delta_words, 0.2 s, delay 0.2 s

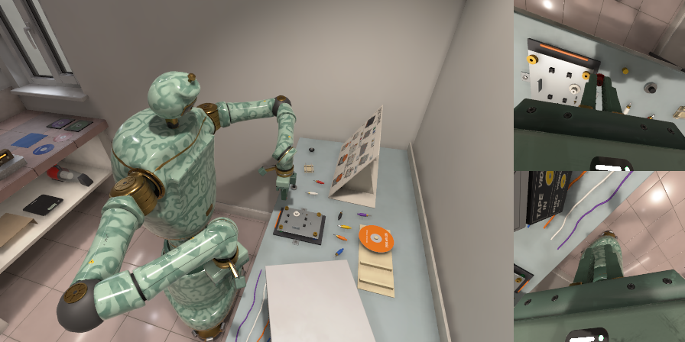R -111 723 398, 0 100 1, -74 0 -67, 18. L 70 778 793, 1 100 -1, 22 1 98, 10. Base. Camera 857, -3 63 78, 100 5 0

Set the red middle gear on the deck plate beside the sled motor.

R right 0 L right 33 up 12 near 26 cw 9 close 4 B500500500
